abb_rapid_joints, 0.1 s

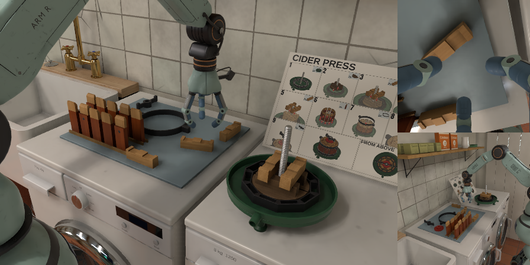R joints 4 38 87 1 50 136, 561 -42 115, 0 1 -100, -78 -63 -1, 52, tips 0 -34 147, 29 17 146, -30 17 146. Torso joints 313. Base. Camera -161 -502 523, 74 49 -46, 55 -83 1
MoveAbsJ [4.5,38.1,86.9,1.2,50.0,135.6], vmax, fine, tool0;
g_MoveTo 52.2;
Set_thumb [0.0,-34.0,146.8];
Set_index [29.1,17.3,146.1];
Set_middle [-29.8,17.4,146.1];
Set_torso [312.6];
Set_base [0.0,0.0,0.0];

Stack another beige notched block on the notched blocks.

MoveAbsJ [2.4,39.8,85.9,0.5,49.6,152.2], vmax, fine, tool0;
g_MoveTo 52.5;
Set_index [29.7,17.3,146.0];
Set_middle [-29.7,17.7,146.4];
